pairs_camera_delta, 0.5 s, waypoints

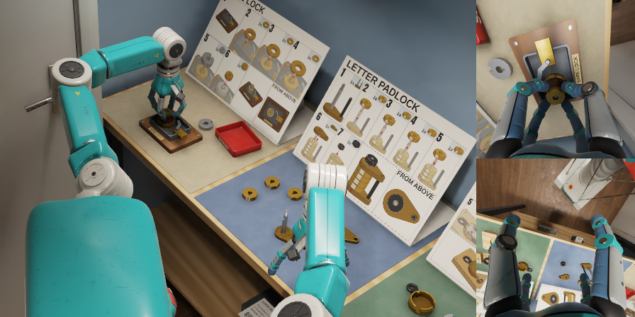R 136 205 1516, -7 76 65, -21 -64 74, 126, tips 0 -73 123, 72 0 123, 0 72 123, -72 0 123. L -193 -128 2147, -8 76 65, -34 59 -73, 29, tips 0 21 123, 22 0 123, 0 -22 123, -22 0 123. Base. Camera 2215, 7 -76 -65

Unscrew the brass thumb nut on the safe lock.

R: position x=+0 y=+0 z=+0 | L: position x=+1 y=+0 z=+0 rotation rx=-0.4 ry=+3.5 rz=+3.1 grip=-21 thumb thumb_x=+0 thumb_y=-17 thumb_z=-7 index index_x=-21 index_y=+0 index_z=-10 middle middle_x=+0 middle_y=+23 middle_z=-10 ring ring_x=+22 ring_y=+0 ring_z=-10 | base forward=+0 left=+0 turn_left=+0.0
